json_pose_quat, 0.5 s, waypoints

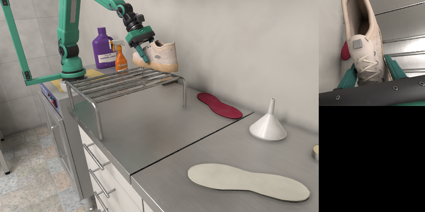R 549 184 221, 55 19 -81, 13 -98 -13, 62. Camera 1320 -330 426, -75 52 -42, 59 81 -5
{"arm": {"position": [0.549, 0.184, 0.221], "rotation": [0.084, -0.951, -0.044, -0.295], "gripper": 0.062}}

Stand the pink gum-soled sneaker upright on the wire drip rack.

{"arm": {"position": [0.504, 0.188, 0.182], "rotation": [0.089, -0.951, -0.047, -0.291], "gripper": 0.053}}
